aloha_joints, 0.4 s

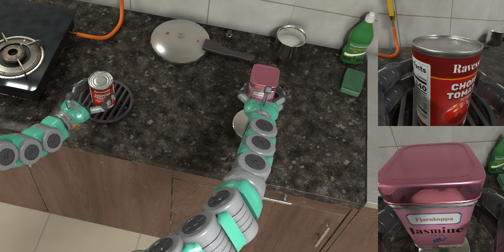R joints 18 7 24 22 48 3 -9, 742 -591 1140, 93 -12 -34, -13 -99 0, 67, tips 0 -48 145, 12 37 146, -12 37 146. L joints -34 13 30 27 -39 -16 65, 802 -97 999, 86 -51 -5, -51 -86 0, 68, tips 0 47 145, 12 -38 147, -12 -38 147. Camera -150 -393 2218, 57 0 -82, 8 -100 5
[-0.593, 0.226, 0.521, 0.476, -0.682, -0.287, 1.142, 0.54, 0.000, 0.047, 0.145, 0.012, -0.038, 0.147, -0.012, -0.038, 0.147, 0.313, 0.126, 0.411, 0.390, 0.843, 0.061, -0.158, 0.53, 0.000, -0.048, 0.145, 0.012, 0.037, 0.146, -0.012, 0.037, 0.146]

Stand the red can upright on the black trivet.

[-0.594, 0.229, 0.521, 0.476, -0.686, -0.290, 1.145, 0.42, 0.000, 0.016, 0.140, 0.012, -0.012, 0.141, -0.012, -0.012, 0.141, 0.314, 0.126, 0.410, 0.390, 0.844, 0.061, -0.157, 0.42, 0.000, -0.016, 0.139, 0.012, 0.010, 0.140, -0.012, 0.010, 0.140]
